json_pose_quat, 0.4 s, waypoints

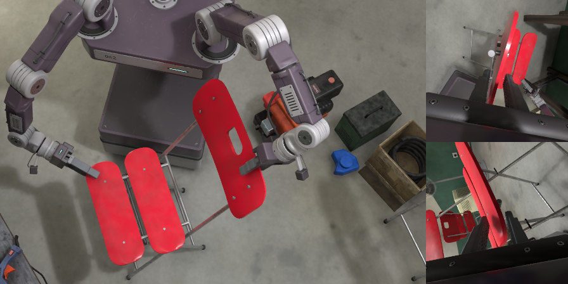R 442 -126 429, 23 91 -34, -9 -33 -94, 33. L 440 348 747, 16 -46 -87, 38 -78 49, 26. Camera 1014 255 2289, -38 -1 -92, -18 98 6
{"right": {"position": [0.442, -0.126, 0.429], "rotation": [0.569, -0.813, 0.103, -0.068], "gripper": 0.033}, "left": {"position": [0.440, 0.348, 0.747], "rotation": [0.252, 0.944, 0.211, 0.027], "gripper": 0.026}}

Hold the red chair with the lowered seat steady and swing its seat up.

{"right": {"position": [0.442, -0.125, 0.429]}, "left": {"position": [0.440, 0.349, 0.746], "rotation": [0.255, 0.943, 0.211, 0.027], "gripper": 0.000}}
